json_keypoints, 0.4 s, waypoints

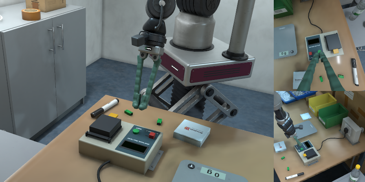R 371 294 128, 24 25 -94, 71 -71 0, 0. Camera 682 944 521, -37 -81 -44, -92 38 7
{"arm": {"points": [341.5, 264.2, 240.9, 363.7, 301.0, 128.4, 377.9, 286.9, 128.4]}}

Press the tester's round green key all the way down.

{"arm": {"points": [312.1, 233.2, 300.6, 319.4, 285.3, 188.3, 363.5, 241.2, 188.0]}}
